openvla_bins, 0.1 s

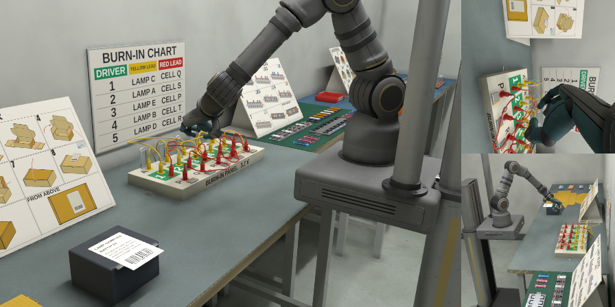R -77 -42 1154, 21 55 81, -93 -14 33, 11, tips 14 23 90, 15 56 91, 6 36 63. Base. Camera 499, 2 -95 -32

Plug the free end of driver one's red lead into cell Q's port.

129 133 115 121 136 133 37 128 128 128 128 128 128 128 128 128 128 128 128
